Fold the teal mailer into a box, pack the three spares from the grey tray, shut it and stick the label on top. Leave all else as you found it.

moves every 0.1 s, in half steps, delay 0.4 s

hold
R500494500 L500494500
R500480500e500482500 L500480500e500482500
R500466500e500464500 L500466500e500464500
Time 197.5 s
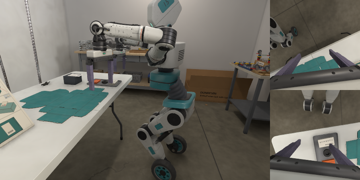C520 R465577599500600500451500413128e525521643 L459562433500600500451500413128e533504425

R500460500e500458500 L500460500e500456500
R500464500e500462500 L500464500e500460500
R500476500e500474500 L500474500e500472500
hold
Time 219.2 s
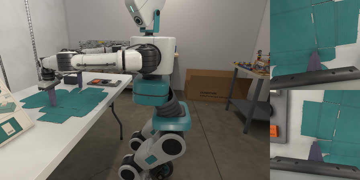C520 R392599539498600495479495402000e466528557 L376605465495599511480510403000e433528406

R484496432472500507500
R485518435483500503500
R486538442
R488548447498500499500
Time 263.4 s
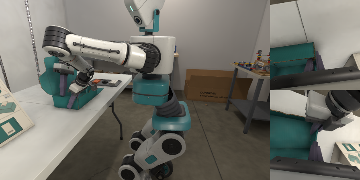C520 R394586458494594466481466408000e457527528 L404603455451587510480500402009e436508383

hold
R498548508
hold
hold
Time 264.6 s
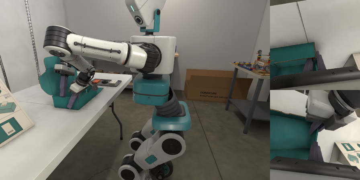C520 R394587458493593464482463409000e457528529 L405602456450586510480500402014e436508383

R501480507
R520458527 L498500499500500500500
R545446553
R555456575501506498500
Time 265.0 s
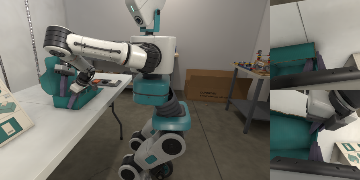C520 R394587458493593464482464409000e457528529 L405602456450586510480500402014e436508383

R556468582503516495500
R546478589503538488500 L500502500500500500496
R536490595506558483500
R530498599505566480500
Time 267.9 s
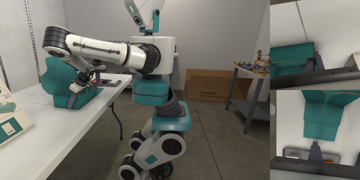C520 R424603557500600500402500520000e493527585 L404603456451587510480500402009e436508383

R499516497
R500530496500502500500
R500524491
R497506488
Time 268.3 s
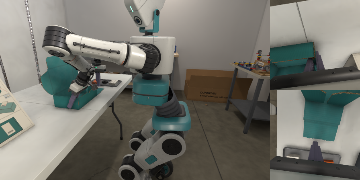C520 R424603557500600500402500520000e493527585 L405602455451587510480500402009e436507383

R497506479e490496493
R496506471
R497506474
R497506479
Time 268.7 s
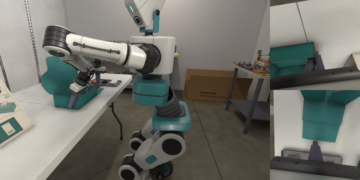C520 R424606557500600501402500521000e492528585 L405602456451587510480500402009e436507383

R496502480490498502500
R497498483483498503500
R499492484478498505500
R499488484471498506500
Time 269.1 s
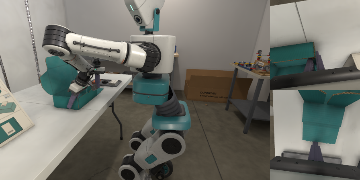C520 R423606554500600502402500521000e491527584 L404602454451587509481499402009e436507383

R497482483465498508500
R497480483463498507500
R496486485475500506500
R497494488
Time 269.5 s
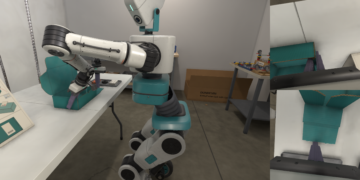C520 R423605553498599488402500521000e495528586 L404602454451587509480499402009e436507383

hold
hold
hold
hold
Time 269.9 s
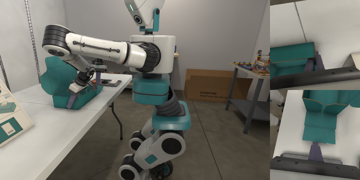C520 R423602552494596473402500521000e500530589 L404602454451587509481499402009e436507383

R497486479471498504500
R495470469448498511500
R492462461450498511500
R490460455464496509500
R489460450481482515500
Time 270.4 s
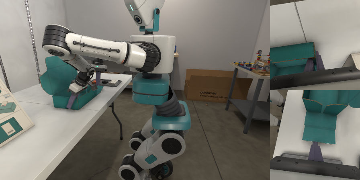C520 R423601552493594466402500521000e501530589 L404602454451587509481499402009e436507383

R490466451496466527523
R492474456507450537500
R493482468511442541500
R493488474513438542500
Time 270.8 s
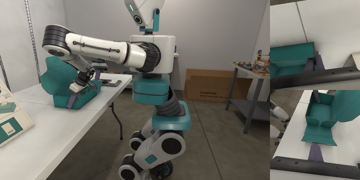C520 R421593543488580442401496515000e504533590 L404602455451587509480500402009e436507383

R493494477513436542540
R493498479512436544531
R493500481513436542500e486496493
R494500480514438540500
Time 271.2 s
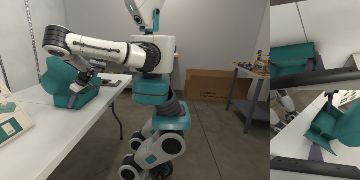C520 R419588536488581443409468473014e501533589 L404602455451587509481500402009e436507383

R493500474512440539500
R492502467509444536500
R491502463506452529500
R495500473503472517500
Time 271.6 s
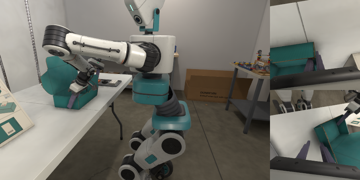C520 R418588531489583446446449433045e498533587 L405602455451587510480500402009e436507384

R498500490502490505500
hold
hold
R502480492497502501500
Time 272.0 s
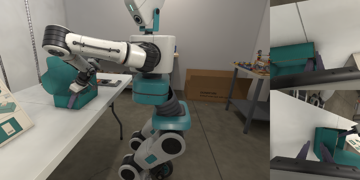C520 R416588525489584446482445418045e494535585 L405602455451587510479500402009e436507383

R502462483495502502500
R496468471
R491486463496500500500
R491500460
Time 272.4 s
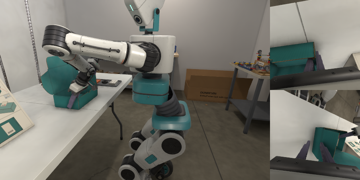C520 R416586524489584446483445418045e494534585 L405602456451587510479500402009e436507383

R492506461
R495516464502498501500
R496524471507498499504
R496532480514500498500
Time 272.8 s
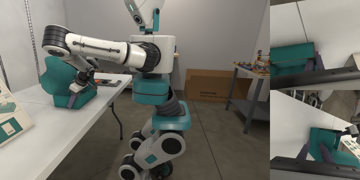C520 R415583518488582444483443420044e492534584 L404602455451587511480501402009e436507382

R498534486521502497500
R502538492525506503500
R503542495528508511500
R504542500532510517500
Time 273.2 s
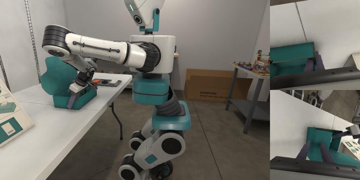C520 R414587512489585449483448416045e488535581 L404603455451587509481499402009e436507383

R506544501534510521495
R506538501534510525500
R508530502534508525500
R507530503534506525500
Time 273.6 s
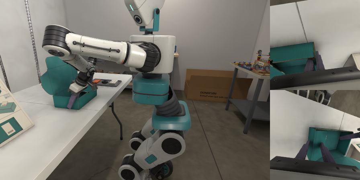C520 R414594511480593468481465408048e486533579 L405602455451587509480500402009e436507383

R505526503532506526500
R506516505523504522500
R504506506515502514484e489496490
R502500510511500505500
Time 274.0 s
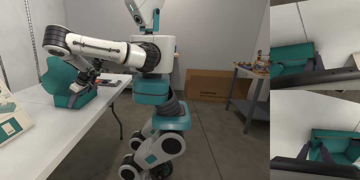C520 R415601511461592494480485403043e483534577 L405602456451587510480500402009e436507384

R502496510509498500490
R503498512508500497490
R503498512508500497490
R502500510505500498490
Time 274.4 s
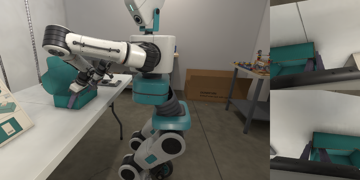C520 R416603512450586506479495402031e481534575 L405602456451587510480500402009e436507383

R501500507504500500490
R502502505503500499490
R500502504503500499490
R501500503503500499491
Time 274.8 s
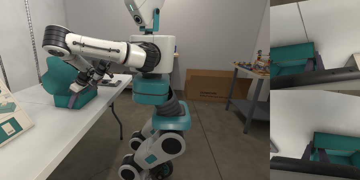C520 R417602513451587509480498402022e481533575 L405602456451587511480501402009e436507383

R499500502503500499493
R500500500503500499494
R500500500503500499495
L499500502502500501519
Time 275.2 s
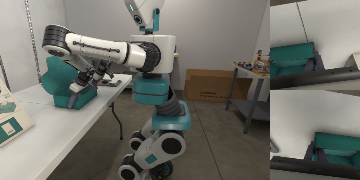C520 R417602514451586509480499402011e481533575 L405602456451587510480500402009e436507383

hold
R501498498
hold
hold
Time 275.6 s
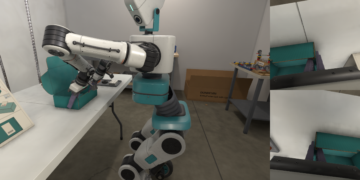C520 R417602514451586510480500402009e481533575 L404602455451587510480500402009e436507383

hold
L504494497
L515466496
L527438495
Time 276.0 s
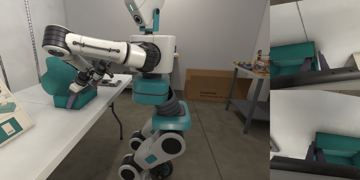C520 R417602514451587510480500402009e480533575 L404602456451587511480501402028e436507383

L534424494
L533426496500500496500
L523436522505502476500
L509448555512504457472
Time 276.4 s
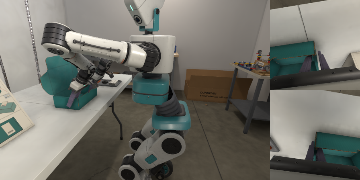C520 R417602514451587510480500402009e480533575 L408595455451586511480501402028e438503381

L496462587517504451500
L488478603518506453500
L484492608516506463500
L479500608515506474500
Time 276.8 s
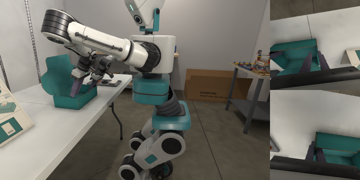C520 R417602514451587511480500402009e480533575 L412581460466593515479508403028e441496378

R500500500 L479502608514506480500
L479504608513504482500
L484512608509502486500e500534602
L491520602506502492500e508528608
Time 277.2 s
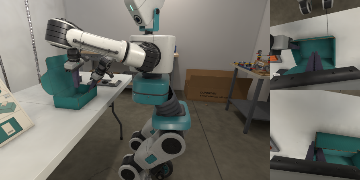C520 R417602514451587511480500402009e480533575 L409578483495596527480525405000e435504394

L497530589
L500540569
L500542538
L497538510
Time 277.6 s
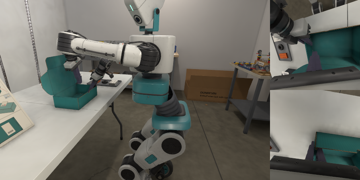C520 R417602514451587510480500402009e480533575 L406580506508594533481534408000e435512417

L497534496
R499496497500500500510 L497544492
R499496497500500500505 L495546491
hold
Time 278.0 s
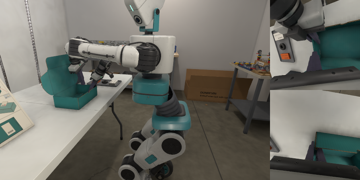C520 R417603514451587510480500402009e481533575 L407586516508594534481535408000e437517427

hold
L496542494
hold
hold
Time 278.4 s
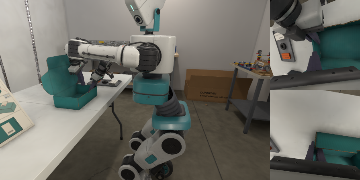C520 R417603514451586511479500402009e481533575 L407587516508593536480537409000e436518426

hold
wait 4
R496506503
R494506504
hold
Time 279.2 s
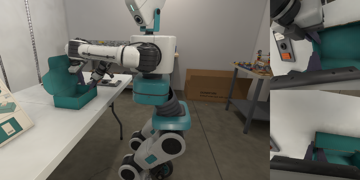C520 R417602514450586511480500402014e481533575 L407587516508593536481537409000e436518426

hold
R497502501499500497516
hold
R497504501500500500500
hold
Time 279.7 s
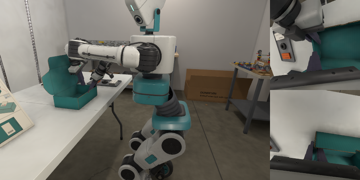C520 R417602514450586511480500402014e481533575 L407587516508593536481537409000e436518426

R499502502 L496540494
R516470499 L496516494
R536430495 L498484495
R542412500 L505462471
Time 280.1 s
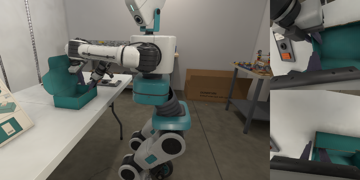C520 R417602514451586510480500402030e481533575 L407587516508593536481537409000e436518426

R536414513500500500540 L515448441
R510436543497508496540 L519456416
R485462577495518496540 L520464408
R491484582489536490540 L520470403497500501500
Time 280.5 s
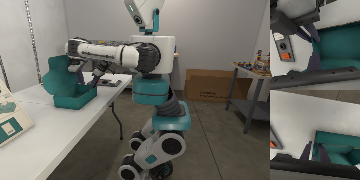C520 R423590514451586510480500402030e482527577 L407583514507594534480535408000e436515423

R516494568482556487539 L517474400496500503500e507470403
R530500552480566486500 L512478397494498504500e514468411
R536504544480568486500 L508482395493498505500
R538506541478568485500 L508486395492500507500
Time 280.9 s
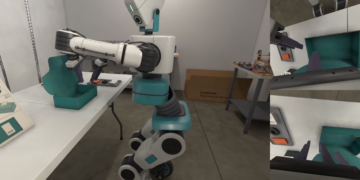C520 R423580527456589513466496406064e490523584 L411575494506594534480534408000e434507401

R538504541479568483500 L507486394490500506500
R540504542479566483500 L506486396490498506500
R539506543478566485500 L506486396492498507500e538492421
R541508553480566486500 L505486398492498507500e544492423
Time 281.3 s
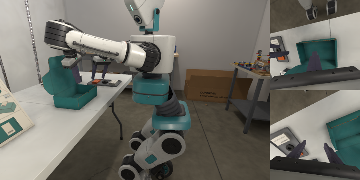C520 R431580537473595516424489436081e494523586 L413570472500595530480530407000e438502381

R543510563481566484500 L508486397492498507500e546498427
R540516577484554488500 L507486399492498507500e550504429
R536522591488538492500 L505486398492498507500e553510432
R530528599494522495500 L505486398490500506500e556514436
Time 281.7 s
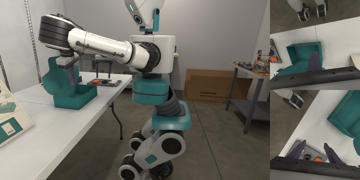C520 R440581547491599509402493484081e502524590 L414567449494597525480523405000e446500363

R522530602 L506484401492500507500e557516441
R518540595 L504490433494498504500
R517548584 L501498474
R511538554
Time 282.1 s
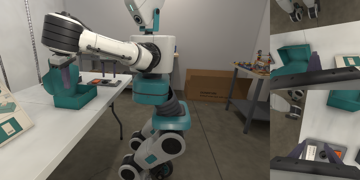C520 R448586566500600500401500515081e517525595 L416564427488597520479517404000e458503347

R503514521
hold
L500500500
hold
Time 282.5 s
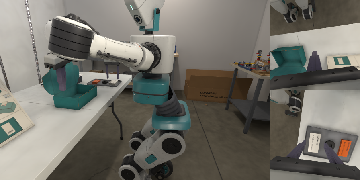C520 R451595584500600500401500515081e525526597 L416563418486598517480514403000e463504342

hold
R501500498
R504498497
hold
hold
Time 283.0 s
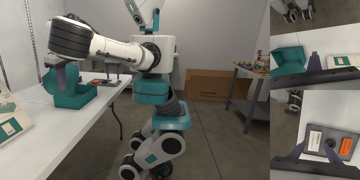C520 R451594584500600500401500515081e525526597 L416563418486598517480514403000e463504342

hold
R501524498500500500495
R504546497
R504552497500500500495
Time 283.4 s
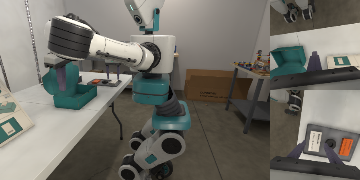C520 R452594584500600500401500515081e526526597 L416562418486598517480514403000e463504342

R501540498
R500522500499500502495
R500508500
R500500500500500500495
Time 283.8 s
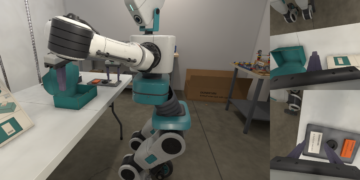C520 R452601583500600500401500515077e526527597 L416563418486598517480514403000e463504342

hold
R500500500500500500495
hold
R500500500
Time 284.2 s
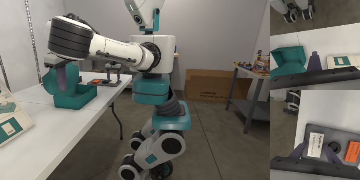C520 R452605583500600500401500515076e526528597 L416562418486598517480514403000e463504342

R500500500500500500495
hold
R500500500500500500495
hold
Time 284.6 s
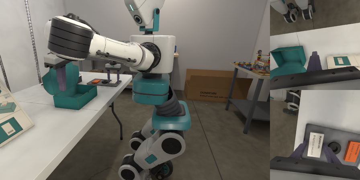C520 R452605583500600500401500515067e526528597 L416563418486598517480514403000e463504342

R500500500500500500495
hold
R500500500500500500495
hold
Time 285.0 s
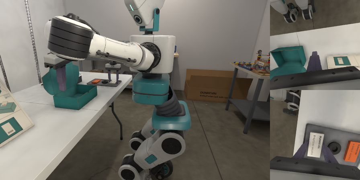C520 R452605583500600500401500515058e526528597 L416563418486598517480514403000e463504342

R500500500500500500495
R500500500500500500504
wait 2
R498466495
R496436485
R490432453
R483444421
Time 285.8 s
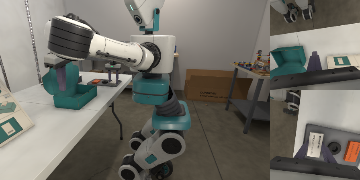C520 R452605583500600500401500515054e526528597 L416563418486598517480514403000e463504342

R480452404e448488493
R481456402
R479456401498498499500
R476460402498490499500
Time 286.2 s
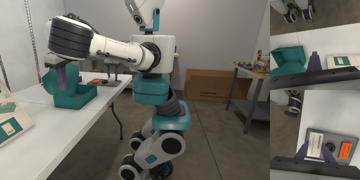C520 R450592573499600500401499515054e522526596 L416563418486598517480514403000e463504342

R467470404498470499500
R459478409500450500500
R455486423500438500500
R454494435499430502500
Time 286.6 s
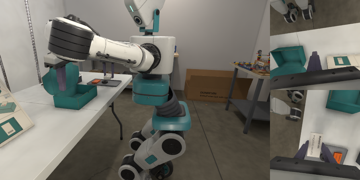C520 R445582552500600500401500512054e507524593 L416562418486598517480514403000e463505343

R455498441497428501500
R456498443500428500500
R454498444500428500500
R454498444499428502500
